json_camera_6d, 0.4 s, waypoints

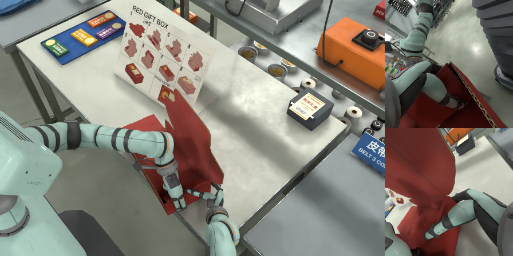R 24 183 1147, -71 -36 60, 70 -30 65, 81, tips 24 -13 101, 17 82 106, 3 89 105. L -55 228 1139, 1 63 78, -52 -66 54, 53, tips 13 1 104, 18 -66 106, 3 -64 105. Base. Camera 1870, -1 -62 -78
{"right": {"position": [0.024, 0.183, 1.147], "rotation": [0.054, -0.884, -0.464, 0.700, -0.297, 0.649], "gripper": 0.081, "thumb": [0.024, -0.013, 0.101], "index": [0.017, 0.082, 0.106], "middle": [0.003, 0.089, 0.105]}, "left": {"position": [-0.055, 0.228, 1.139], "rotation": [-0.852, 0.415, -0.319, -0.523, -0.660, 0.539], "gripper": 0.053, "thumb": [0.013, 0.001, 0.104], "index": [0.018, -0.066, 0.106], "middle": [0.003, -0.064, 0.105]}, "base": [0.000, 0.000, 0.000]}

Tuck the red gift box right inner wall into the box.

{"right": {"position": [0.023, 0.185, 1.151], "rotation": [0.048, -0.889, -0.455, 0.703, -0.294, 0.648], "gripper": 0.071, "thumb": [0.010, -0.005, 0.102], "index": [0.017, 0.078, 0.107], "middle": [0.003, 0.089, 0.105]}, "left": {"position": [-0.053, 0.231, 1.137], "rotation": [-0.856, 0.409, -0.315, -0.516, -0.664, 0.542], "gripper": 0.044, "thumb": [0.012, -0.001, 0.105], "index": [0.018, -0.057, 0.106], "middle": [0.003, -0.055, 0.105]}, "base": [0.000, 0.000, 0.000]}
